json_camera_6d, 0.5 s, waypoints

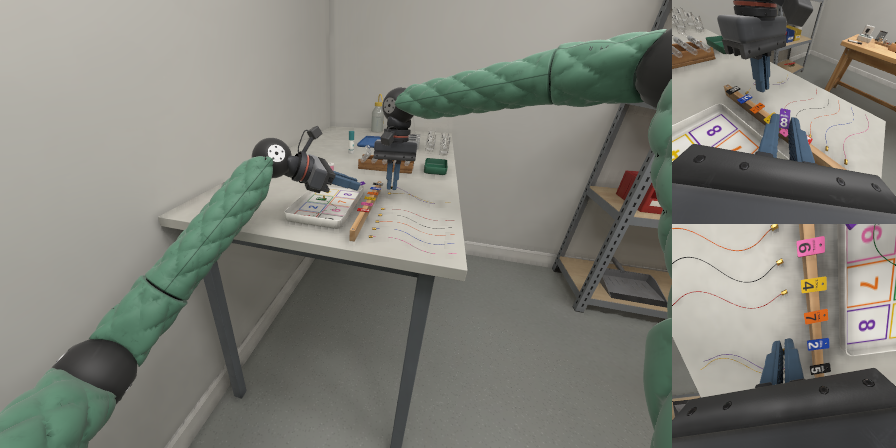R 158 -110 840, -3 93 36, -97 -11 21, 5. L 43 -101 745, 89 22 40, 25 50 -83, 14. Camera 343, 0 -88 -47
{"right": {"position": [0.158, -0.110, 0.840], "rotation": [-0.240, 0.339, -0.910, -0.970, -0.111, 0.215], "gripper": 0.005}, "left": {"position": [0.043, -0.101, 0.745], "rotation": [0.381, -0.838, -0.390, 0.252, 0.500, -0.829], "gripper": 0.014}}

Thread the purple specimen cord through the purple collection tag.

{"right": {"position": [0.155, -0.161, 0.806], "rotation": [-0.474, 0.150, -0.868, -0.870, -0.229, 0.436], "gripper": 0.005}, "left": {"position": [0.043, -0.101, 0.745], "rotation": [0.381, -0.838, -0.390, 0.251, 0.500, -0.829], "gripper": 0.011}}
